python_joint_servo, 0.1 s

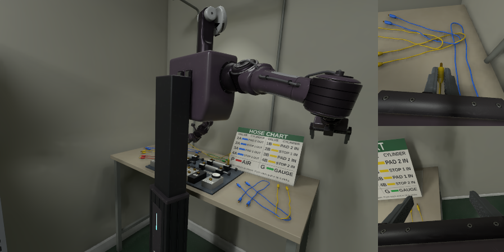R joints 127 110 -128 124 -49 -10 85, 479 -378 1170, 68 18 -70, 26 -97 0, 110. L joints 73 52 -122 69 -73 -36 34, 402 581 936, -12 75 -66, 99 8 -8, 12. Torso joints 910. Base. Camera -515 -685 1339, 58 80 -16, 81 -58 4
right.servo_j([2.221, 1.919, -2.226, 2.172, -0.855, -0.183, 1.482])
right.gripper.move(0.110)
left.servo_j([1.279, 0.901, -2.132, 1.209, -1.273, -0.629, 0.591])
left.gripper.move(0.012)
torso.move(0.910)
base.move(0.000, 0.000, 0.000)

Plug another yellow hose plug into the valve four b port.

right.servo_j([2.222, 1.918, -2.225, 2.172, -0.857, -0.182, 1.484])
left.servo_j([1.448, 1.027, -2.127, 1.430, -1.424, -0.514, 0.519])
left.gripper.move(0.000)
